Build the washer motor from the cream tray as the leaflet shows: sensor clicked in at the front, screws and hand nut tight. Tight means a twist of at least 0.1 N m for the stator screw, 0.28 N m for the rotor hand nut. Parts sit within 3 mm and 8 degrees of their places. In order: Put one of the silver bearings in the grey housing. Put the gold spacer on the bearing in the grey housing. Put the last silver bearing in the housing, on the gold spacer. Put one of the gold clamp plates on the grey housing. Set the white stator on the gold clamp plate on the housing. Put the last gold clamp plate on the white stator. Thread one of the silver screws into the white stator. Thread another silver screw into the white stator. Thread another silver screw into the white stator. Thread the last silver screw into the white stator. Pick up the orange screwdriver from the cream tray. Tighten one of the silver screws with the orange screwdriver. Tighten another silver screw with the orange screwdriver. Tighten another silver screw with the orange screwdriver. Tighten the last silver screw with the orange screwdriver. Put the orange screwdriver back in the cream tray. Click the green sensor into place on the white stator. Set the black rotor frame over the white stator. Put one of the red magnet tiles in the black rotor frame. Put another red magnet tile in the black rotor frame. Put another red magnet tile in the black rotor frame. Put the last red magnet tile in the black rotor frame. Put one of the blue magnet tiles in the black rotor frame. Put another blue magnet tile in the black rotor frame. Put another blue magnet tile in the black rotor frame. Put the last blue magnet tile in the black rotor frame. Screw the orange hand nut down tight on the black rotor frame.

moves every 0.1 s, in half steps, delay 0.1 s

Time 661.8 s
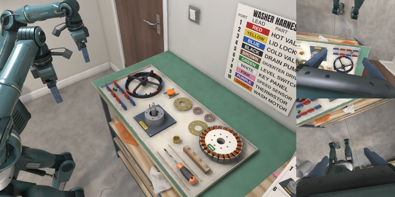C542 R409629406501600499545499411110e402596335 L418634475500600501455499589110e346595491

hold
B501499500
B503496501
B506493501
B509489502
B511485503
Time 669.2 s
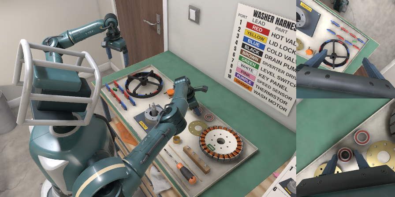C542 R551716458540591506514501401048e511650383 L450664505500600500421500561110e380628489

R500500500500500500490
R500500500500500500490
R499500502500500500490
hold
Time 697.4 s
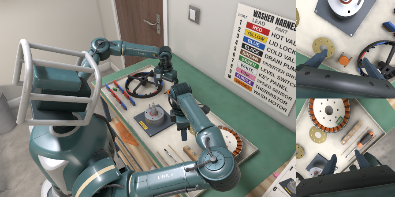C542 R526682392508600501497501400057e535625318 L513700481499600499421500562110e440632481

R549502414498500510500 L574540473
R537502433497500507500 L559532479
R525504456498502504500 L540522487
R515508474499502502500 L525516491
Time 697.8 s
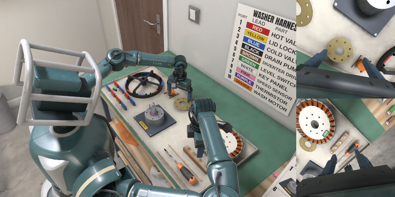C542 R537682373501600501497501400057e533631299 L529709475499600499421500562110e455641471

L512508497
L504502500
R500500500
hold
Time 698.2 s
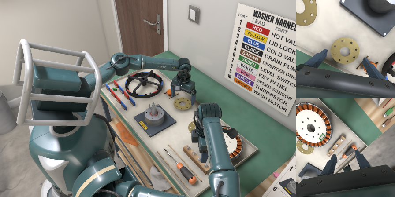C542 R539683370500600500496500400057e533633296 L533711474500600500421500562110e459643468

L500502500
L502514496
L501526492503498499500
L501530492
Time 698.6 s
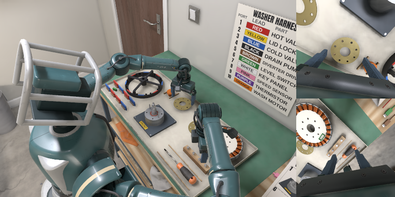C542 R539683370500600500496500400057e533633296 L533712473500600500421500562110e459644468

L500524496
L501516498
hold
hold
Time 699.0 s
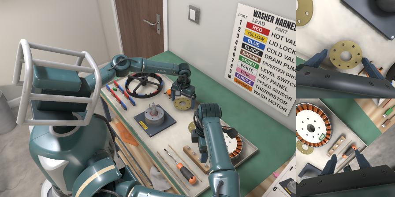C542 R539683370500600500496500400057e533633296 L533717472500600501421500561110e459646468

L500498500500500500460
L500500500500500500460
L500500500500500500460
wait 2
L500500500500500500460
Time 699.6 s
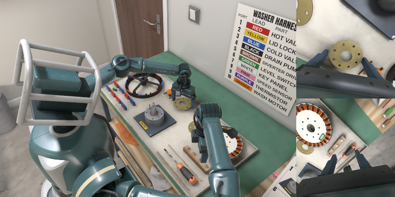C542 R539683370500600500496500400057e533633296 L533717472501600501421500561100e459646468

L500500500500500500490
L500500500500500500490
L500500500500500500490
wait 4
L500482500e499484497
L500462500
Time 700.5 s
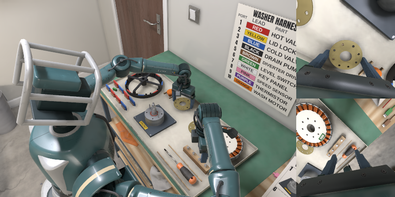C542 R539683370500600500496500400057e533633296 L533717472500600501421500561097e459646468

L500434500
L500412500
L500392500498500499500
L495386496
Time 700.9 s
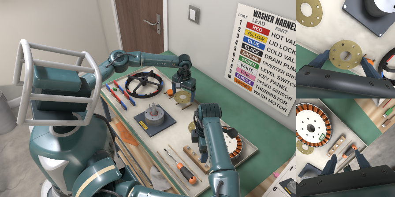C542 R539683370500600500496500400057e533633296 L533702473501600501421500561097e458639467

L469404480
L440432462e442432530
L415462449499500502500
L402486439
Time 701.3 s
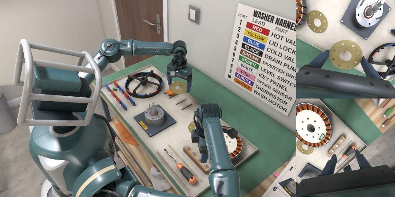C542 R539683370500600500496500400057e533633296 L525684467501600501421500561097e451627470

L397500435
L400504434e429470529
L407512439e441476521
L420526449e455490518
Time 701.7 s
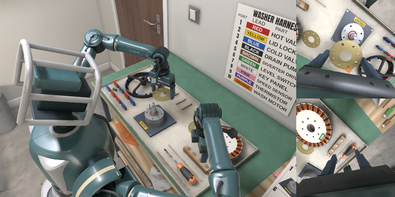C542 R539683370500600500496500400057e533633296 L503683454501600501421500561097e434618478

L449544467e479504513
L478556486
L493550495
L499534497
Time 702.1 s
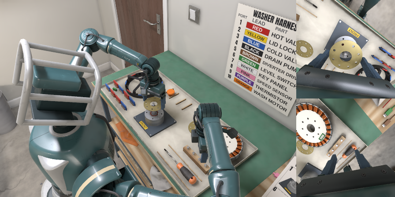C542 R539683370500600500496500400057e533633296 L494693448500600500421500561097e429618481

L501516498
hold
hold
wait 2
L500502496500502500500
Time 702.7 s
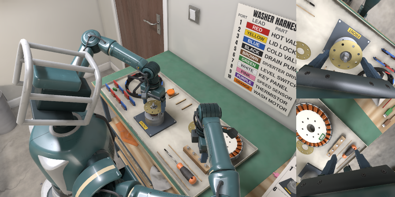C542 R539683370500600500496500400057e533633296 L494696448500600500421500561097e430620481

L501506494
L500508496
L499510497
L498512499
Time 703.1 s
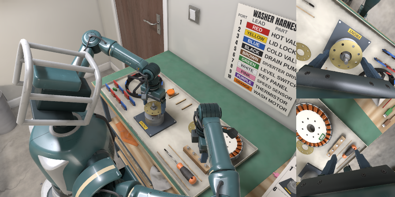C542 R539683370500600500496500400057e533633296 L494697447500600500421500562097e431620481

L500512500
L502510501
L502510501
L500510500
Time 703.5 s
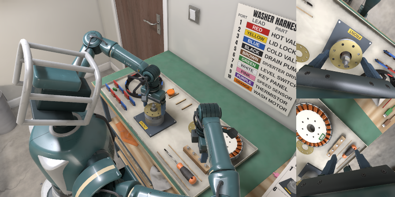C542 R539683370500600500496500400057e533633296 L494700447500600500421500561097e431621482

L500510500
L500510500
L500510500
L502512501
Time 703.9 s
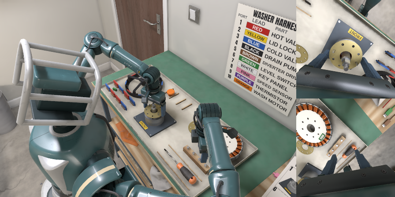C542 R539683370500600500496500400057e533633296 L494702446500600500421500561097e432622482

L502512501
L501510503
L499510502
L500510500
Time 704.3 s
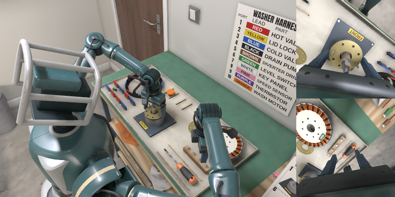C542 R539683370500600500496500400057e533633296 L494704447500600500421500561097e433624482

L502508501
hold
hold
hold
L500500500
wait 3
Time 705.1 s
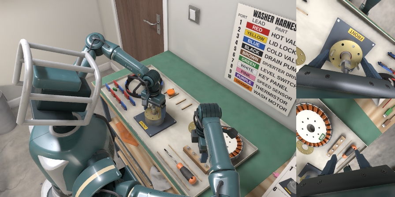C542 R539683370500600500496500400057e533633296 L494706447500600500421500562097e433624482

L500500500500500500511
hold
hold
L500500500
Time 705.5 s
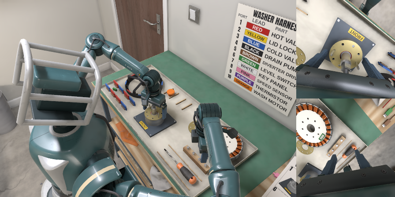C542 R539683370500600500496500400057e533633296 L494706447500600500421500562108e433624482

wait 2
R504488502500508500500 L500482500
R509478504500520500524 L500460500500498500500
R519488506500546500500 L505430498500488500500
R533508510500572500500 L511412494500476500472
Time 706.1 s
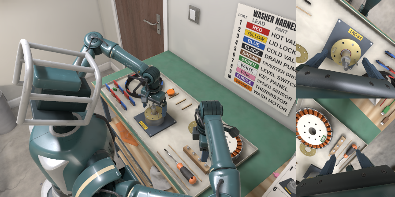C542 R540680371500600500486500401067e532632296 L494700447500600500420500560108e432623482

R543522512498594499500e506496518 L523414488500446500500e504452471
R546524515498604499500e506494522 L533432484500418500500e517452459
R547524513498608499500e505496524 L541460480502402501500e530462456
R547526513498608499500e507498525 L542486479502396501500e538474455
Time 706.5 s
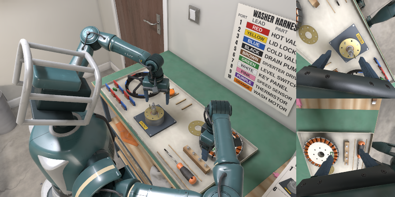C542 R549685373500600499426500433081e534631300 L500684444500600500402500519082e432614476

R548526514498610499500e506498527 L544498479500394500500e538476455
R548524516500608500500 L544500479500394500500e539480454
R546522515500608500500 L542500479500394500500e538484451
R547524513498610499500 L542500479502394501500e536486450
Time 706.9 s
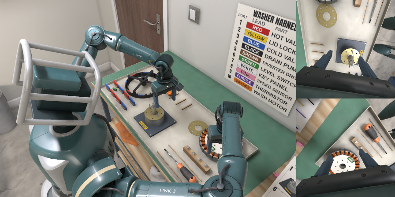C542 R559690376499600498400499508081e535631306 L509683440499600501417499444080e441609467

R546524515498608499500 L544500479502394501500e537494453
R546524515500608500500 L544500479500394500500e536506465
R547524513500610500500 L542502479500394500500e535516474
R546524515499608502500 L542500479502394501500e535518474
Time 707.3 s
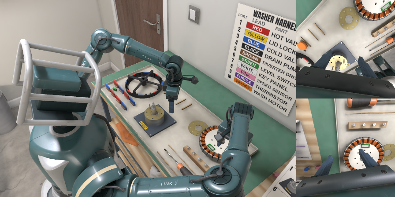C542 R569695379498600499437500577081e537632313 L518683435498600500481500402080e449608457

R548524516499608502500 L542500479502394501500e536518472
R548524516500608500500 L542500477500394500500e533518468
R544522514500604500500 L542502479500392500500e532522470
R540520513500594500500 L544500479500392500500e532524470
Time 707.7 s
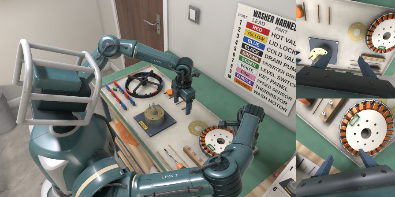C542 R579700383497600500511500599081e538634321 L527683430498600499556501417080e456612451

R535516510500580500500 L544500479500394500500e531528474
R528514510500564500500 L542500479500394500500e530532476
R519510506500544500500 L542502479500394500500e531538478
R511506505500528500500 L544502479498392499500e531538474
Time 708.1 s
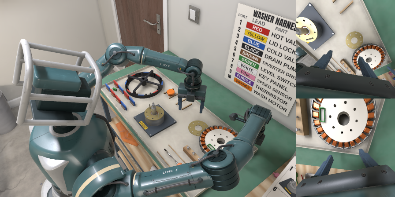C542 R585704385497600502561500579081e538636327 L536683426499600498598501481080e463618445

R506502501500514500500 L544510479498394499500e531540468
R502502501 L541520480500398500500e530546465
L535548484500414500500e529552473
L527572488500434500500
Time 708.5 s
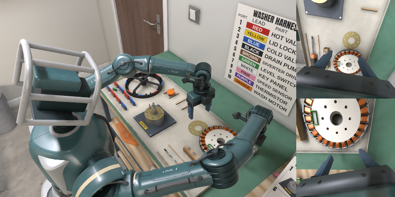C542 R586704385497600502568500573081e538637329 L545686422501600497584500554080e470627438

L516580494500460500500
L508572497501482498500
L503554499501494498500
L500536500
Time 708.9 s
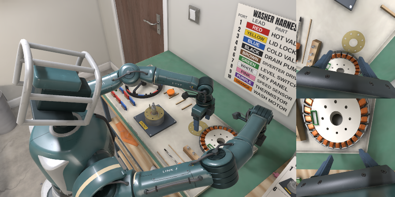C542 R586704385497600502568500573081e538637329 L548702420502600498568500573080e474636436

L500516500
hold
L499500502
hold
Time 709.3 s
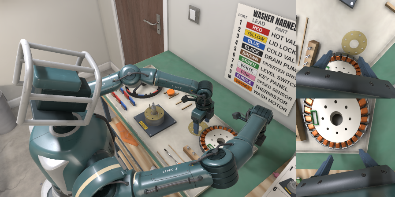C542 R586704385497600502568500573081e538637329 L548705420502600498568500574080e474638436

R500502500 L500502500
R498512499 L501512498
R496524498 L499522497
R496534500 L498530499
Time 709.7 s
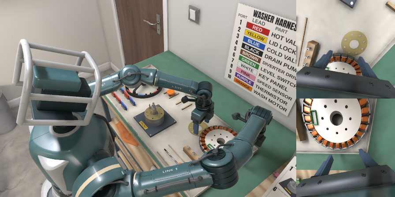C542 R586706385497600502568500573081e538637329 L548707420502600498568500574080e474639436

R496536500500502500500 L500532500
R498530499 L500528500
R500522500 L501520498
R500510500 L500510500
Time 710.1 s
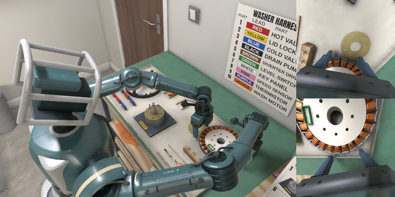C542 R586713385497600502569500573081e539640329 L548713420502600498568500574080e475642437

hold
R500500500
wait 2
R496500505 L504500495
R492500508 L508500492
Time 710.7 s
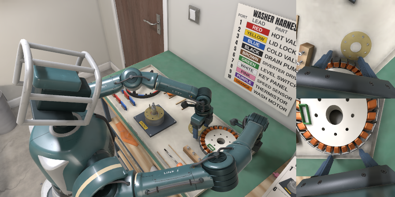C542 R586713385497600502569500573081e539641329 L548714420502600498568500573080e475642437

R489500511 L511500489
R489500511 L510500491
R489500511 L511500489
R486500513 L514500487
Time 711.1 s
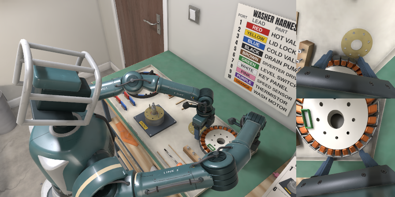C542 R584713386498600502569500573081e539641329 L549714419502600498568500573080e476645433

R481500518 L516500483
R478500521 L519500480
R476500525 L520500478
R474500526
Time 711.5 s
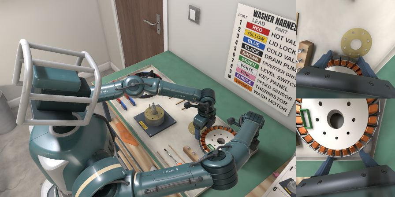C542 R584713386500600500569500572081e539640329 L550714419499600500569501572081e477648430

L518502477
hold
hold
R473482528 L518482477e502504494
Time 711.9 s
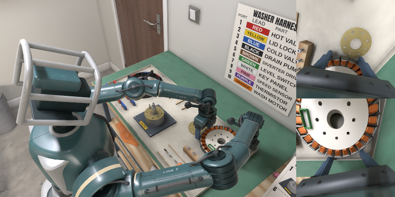C542 R584713386500600500570500572081e539640329 L550714419499600500569501572081e477649428

R473460528 L516460477
R470428531 L513428479
R462404534 L506406481
R453398539 L497398488
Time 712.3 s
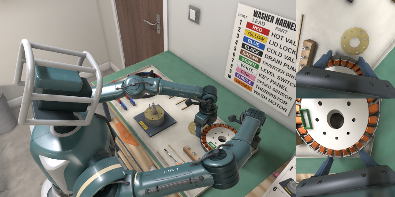C542 R584707386500600499570500572081e538637329 L550707419499600500570501572081e477646430

R442404545 L487404495
R427414554 L474414504
R415424562 L461424510492496492500
R404440568 L450438516
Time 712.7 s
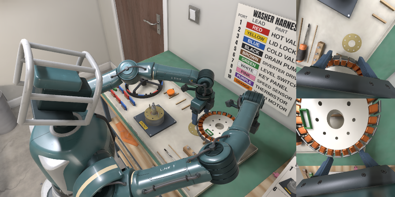C542 R579689389501600499570500572081e536628328 L545689422499600501570500572081e471632439

R398454572 L444452520
R393468574 L439468520
R390480575e484472528 L439478522
R387486576 L436484523
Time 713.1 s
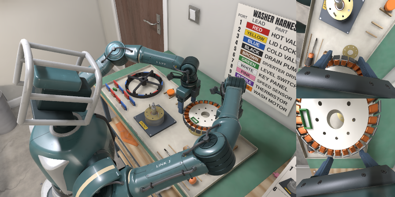C542 R564681399501600499570501572081e533622331 L530681432499600501570500572081e459620455

R387488576 L436486523492496492500
R387488576 L438486524
R388490574 L438486524
R388490574 L438488524
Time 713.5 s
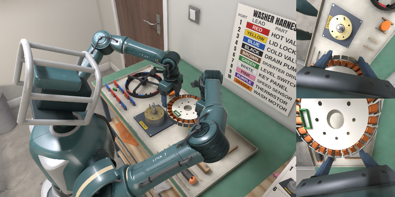C542 R547680409501600498569501572081e530618337 L512681442499600501569500572081e444615469

R386490573 L438488524e425490540
R388490574 L440486524
R386490573 L440488524
R389498572 L440496524
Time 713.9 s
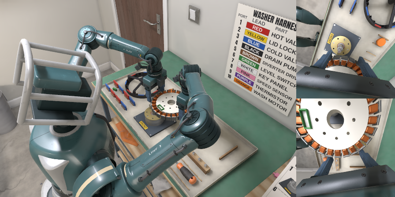C542 R530681420501600498569501572081e526615347 L495681452499600501569500573081e427613479

R392508569509498508500 L445506522
R410528558 L463526510
R431544545 L485542500
R451542534 L504540486
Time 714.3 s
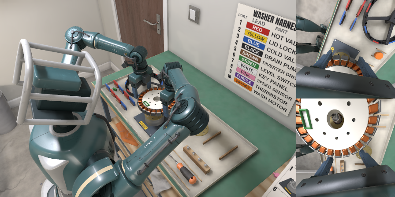C542 R515684429501600498569501573081e521616357 L480685461499600500569500573081e411617486

R462528527 L514524482
R466508525 L520506478
hold
R468490523
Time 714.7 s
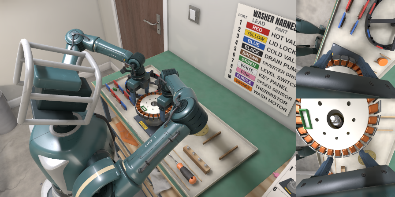C542 R513693430500600498569501573081e521619359 L478693462498600501569501573081e410621488

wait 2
R465492522 L519490476
R461494520 L515494474
R463498521 L517496475
R466498523 L520498478
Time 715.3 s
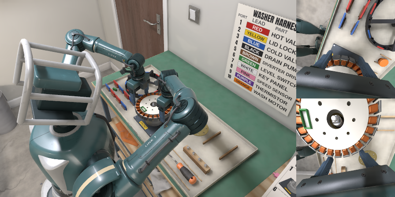C542 R512693430500600498569501573081e521619359 L477693462498600501569501573081e409621488

R468500523 L522500479
R468502523 L522500479
R468502523 L520500478
R469502522 L523500477
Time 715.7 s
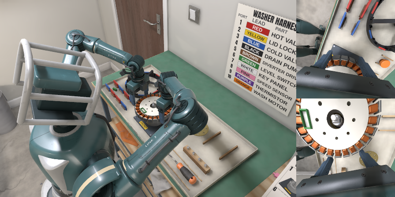C542 R512696430500600498569501573081e522620360 L477696462498600500569501573081e410622488

R469502522 L523500477
R469500522 L523500477
R469502522 L523500477e509492495
R469502522 L523500477e510494496
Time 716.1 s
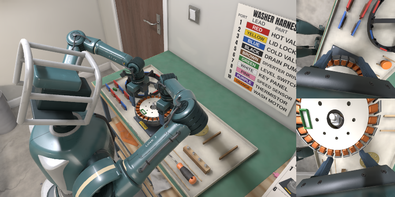C542 R512698430500600498569501573081e522621360 L477698462498600501569501573081e410623489

R469502522 L523500477
R469502522 L523500477493498491500
R469502522 L523500477
R469500522 L523500477
